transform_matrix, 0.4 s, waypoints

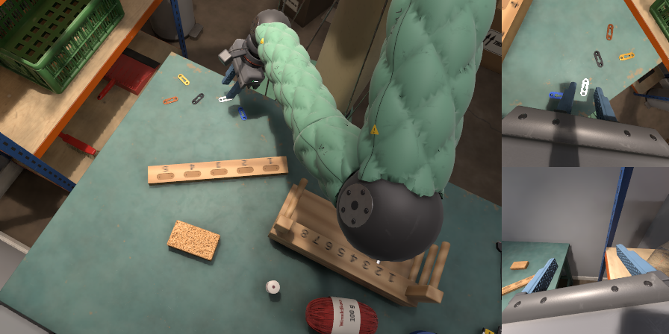R 805 77 446, 55 77 -33, 83 -51 21, 110. L 398 260 58, 45 3 -89, 6 -100 0, 34. Camera 497 751 867, -12 -31 -94, -97 23 5
right matrix: 0.013 0.834 0.551 0.805 0.390 -0.512 0.765 0.077 0.921 0.205 -0.332 0.446; gripper: 0.110
left matrix: 0.889 0.063 0.454 0.398 0.054 -0.998 0.033 0.260 0.456 -0.005 -0.890 0.058; gripper: 0.034

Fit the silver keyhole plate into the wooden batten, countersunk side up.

right matrix: 0.013 0.834 0.552 0.805 0.389 -0.512 0.765 0.077 0.921 0.205 -0.331 0.446
left matrix: 0.889 0.062 0.453 0.397 0.053 -0.998 0.031 0.258 0.455 -0.004 -0.891 0.056
